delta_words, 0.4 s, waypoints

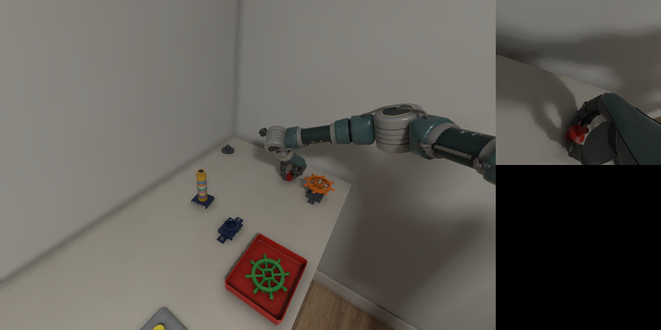R 200 550 678, 0 100 0, 87 0 48, 22, tips 15 29 124, 24 66 125, 6 67 125, -9 41 57, -21 41 52. Base. Camera 567, 4 60 80, 100 -7 0

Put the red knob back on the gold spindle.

R right 1 up 41 cw 3 close 15t501512496i499492498m500492497r499501499l500501499 B500500500
